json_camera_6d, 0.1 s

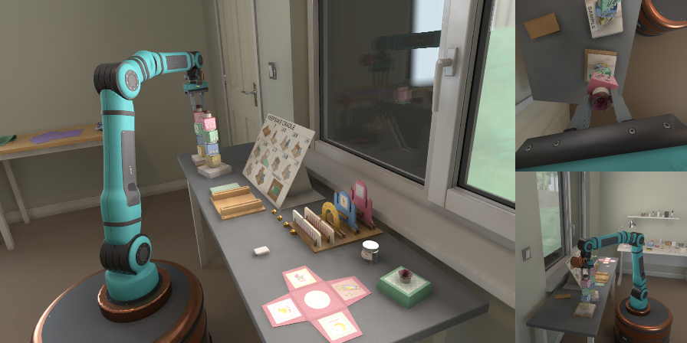R -296 -320 1677, 7 93 35, -78 27 -56, 35. Base. Camera 553, -7 -93 -35
{"arm": {"position": [-0.296, -0.320, 1.677], "rotation": [0.622, 0.235, -0.747, -0.780, 0.273, -0.564], "gripper": 0.035}, "base": [0.000, 0.000, 0.000]}

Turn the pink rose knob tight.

{"arm": {"position": [-0.296, -0.320, 1.677], "rotation": [0.027, 0.348, -0.937, -0.997, 0.079, 0.001], "gripper": 0.024}, "base": [0.000, 0.000, 0.000]}
